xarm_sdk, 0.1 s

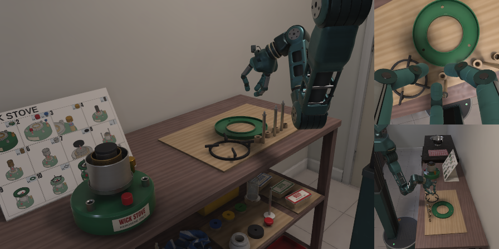R 441 -153 211, 39 -2 -92, -72 -63 -29, 27, tips 0 -22 153, 18 11 153, -19 11 153. Base. Camera -282 750 557, 72 -57 -39, -64 -77 -6
arm.set_servo_cartesian([441.0, -152.6, 211.4, -162.7, -15.0, -53.2])
arm.set_gripper_position(154)
arm.move_thumb(0.0, -22.0, 152.6)
arm.move_index(18.5, 10.7, 152.7)
arm.move_middle(-18.7, 10.8, 152.5)
base.move(0.0, 0.0, 0.0)

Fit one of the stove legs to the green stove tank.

arm.set_servo_cartesian([431.1, -186.5, 206.3, -165.9, -10.1, -60.0])
arm.move_thumb(0.0, -22.3, 152.6)
arm.move_index(18.9, 10.6, 152.8)
arm.move_middle(-18.6, 10.4, 152.9)
